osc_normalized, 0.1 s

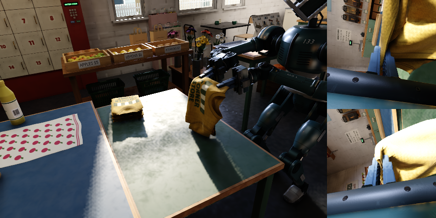R 641 -72 258, 97 17 -20, -20 2 -98, 7. L 647 64 257, 96 -17 -20, -20 0 -98, 7. Base. Camera 1198 727 618, -35 -81 -47, -90 43 -7

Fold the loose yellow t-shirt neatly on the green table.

[0.000, 0.000, 0.000, 0.000, 0.000, 0.000, 0.92, 0.000, 0.000, 0.000, 0.000, 0.000, 0.000, 0.93, 0.000, 0.000, 0.000]
